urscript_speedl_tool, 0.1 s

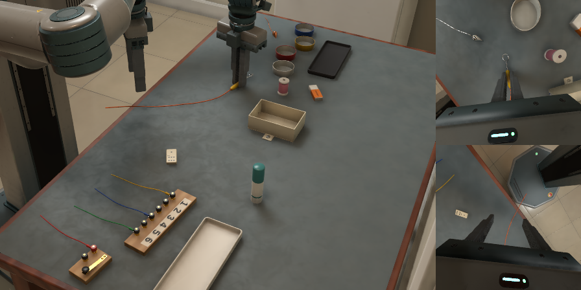R -185 760 1185, 0 100 0, -29 0 96, 82. L 71 858 1324, 0 100 0, 79 0 -62, 10. Camera 1653, 1 63 77, 100 -1 0

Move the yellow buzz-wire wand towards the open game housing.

speedl(in_tool([-0.003, 0.004, 0.000, 0.00, 0.00, 0.00]), a=5) # right
rq_move(95) # right
speedl(in_tool([0.000, 0.000, 0.000, 0.00, 0.00, 0.00]), a=5) # left
rq_move(240) # left
